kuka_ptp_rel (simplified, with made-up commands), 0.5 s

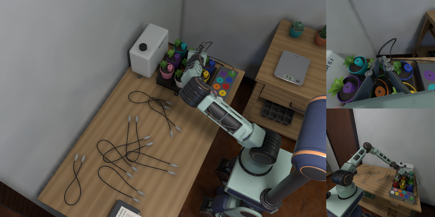R joints -3 61 -52 100 22 -3 38, 517 -498 166, 23 -78 -58, -96 -27 -1, 12. Torso joints 400. Base. Camera 179 608 1511, 22 -44 -87, -89 -46 0

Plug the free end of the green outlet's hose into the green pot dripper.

PTP_REL {A1 2.13, A2 1.80, A3 2.39, A4 -1.84, A5 -0.14, A6 0.92, A7 -0.16}
GRIP(6.7)
